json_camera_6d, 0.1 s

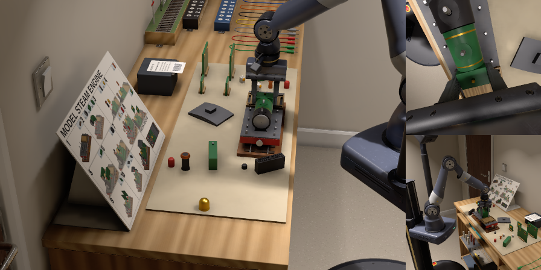R 176 -101 1931, 0 85 53, -99 -8 13, 48. Base. Camera 1904, 0 -84 -54
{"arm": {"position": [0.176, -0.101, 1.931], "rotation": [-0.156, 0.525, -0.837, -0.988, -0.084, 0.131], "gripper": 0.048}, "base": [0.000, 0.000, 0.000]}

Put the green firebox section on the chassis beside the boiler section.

{"arm": {"position": [0.176, -0.101, 1.932], "rotation": [-0.147, 0.526, -0.838, -0.989, -0.079, 0.125], "gripper": 0.063}, "base": [0.000, 0.000, 0.000]}
